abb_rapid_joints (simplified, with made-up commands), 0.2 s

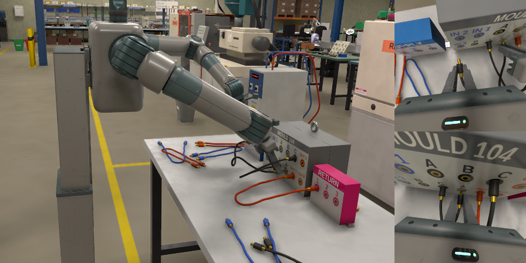R joints 61 16 -88 83 -147 71 76, 718 -26 909, 50 0 -87, 0 -100 0, 17. L joints 89 32 -117 103 -120 60 -95, 659 163 988, 34 0 -94, 1 -100 0, 17. Torso joints 894. Base. Camera -99 -1466 1544, 29 92 -28, 96 -29 3
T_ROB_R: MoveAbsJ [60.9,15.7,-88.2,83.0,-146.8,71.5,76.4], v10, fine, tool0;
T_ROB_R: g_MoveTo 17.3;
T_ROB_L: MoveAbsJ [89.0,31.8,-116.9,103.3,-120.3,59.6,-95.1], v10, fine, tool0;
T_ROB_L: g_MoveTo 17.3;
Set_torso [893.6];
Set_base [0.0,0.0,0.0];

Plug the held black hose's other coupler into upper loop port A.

T_ROB_R: MoveAbsJ [61.3,15.4,-88.2,81.5,-146.6,70.3,75.3], v40, fine, tool0;
T_ROB_R: g_MoveTo 0.3;
T_ROB_L: MoveAbsJ [89.1,31.9,-116.9,103.4,-120.1,59.5,-95.5], v10, fine, tool0;
T_ROB_L: g_MoveTo 0.3;
